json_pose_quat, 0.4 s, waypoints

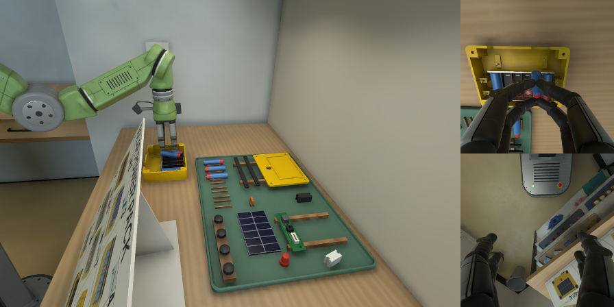R 378 -91 962, 0 0 -100, 0 100 0, 126, tips 18 -74 147, 18 74 147, -18 74 147, -18 -74 147. L 275 559 862, 2 2 -100, -69 72 0, 0, tips 19 5 147, 18 -10 147, -18 -10 147, -18 7 147. Base. Camera 815 51 1237, -45 75 -49, 84 54 5
{"right": {"position": [0.378, -0.091, 0.962], "rotation": [0.001, 0.000, -1.000, 0.000], "gripper": 0.126, "thumb": [0.018, -0.074, 0.147], "index": [0.018, 0.074, 0.147], "middle": [-0.018, 0.074, 0.147], "ring": [-0.018, -0.074, 0.147]}, "left": {"position": [0.275, 0.559, 0.862], "rotation": [0.013, -0.374, 0.928, 0.005], "gripper": 0.000, "thumb": [0.019, 0.005, 0.147], "index": [0.018, -0.010, 0.147], "middle": [-0.018, -0.010, 0.147], "ring": [-0.018, 0.007, 0.147]}, "base": [0.000, 0.000, 0.000]}

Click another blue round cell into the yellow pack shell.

{"right": {"position": [0.377, -0.091, 0.962], "rotation": [0.000, 0.000, -1.000, 0.000]}, "left": {"position": [0.263, 0.547, 0.856], "rotation": [0.128, -0.370, 0.919, 0.050], "thumb": [0.019, -0.001, 0.144], "index": [0.018, 0.000, 0.143], "middle": [-0.018, 0.000, 0.143], "ring": [-0.018, -0.003, 0.143]}}
